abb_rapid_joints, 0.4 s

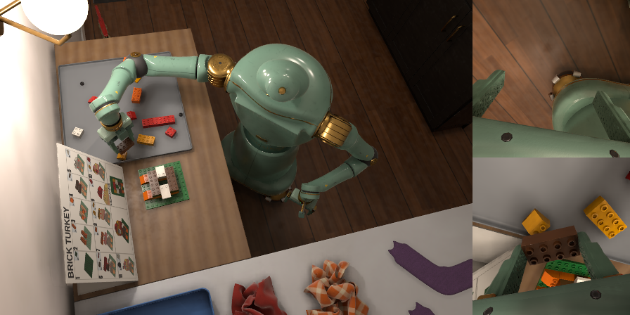R joints 105 66 -60 91 -136 136 78, 567 -403 881, 4 17 -98, -98 22 0, 62. L joints -13 38 -12 129 53 -101 62, 285 292 495, 1 0 -100, -1 -100 0, 110. Torso joints 106. Base. Camera 962 141 2122, -41 -12 -90, -48 87 11
T_ROB_R: MoveAbsJ [104.6,66.3,-60.0,91.2,-135.7,136.3,77.8], vmax, fine, tool0;
T_ROB_R: g_MoveTo 62.4;
T_ROB_L: MoveAbsJ [-12.6,38.4,-12.1,129.4,53.2,-100.9,62.3], vmax, fine, tool0;
T_ROB_L: g_MoveTo 110.0;
Set_torso [105.8];
Set_base [0.0,0.0,0.0];

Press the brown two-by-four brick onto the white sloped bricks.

T_ROB_R: MoveAbsJ [112.2,51.4,-69.0,85.8,-133.8,138.3,55.0], vmax, fine, tool0;
T_ROB_R: g_MoveTo 52.5;
T_ROB_L: MoveAbsJ [-12.6,38.4,-12.0,129.4,53.3,-100.8,62.2], vmax, fine, tool0;
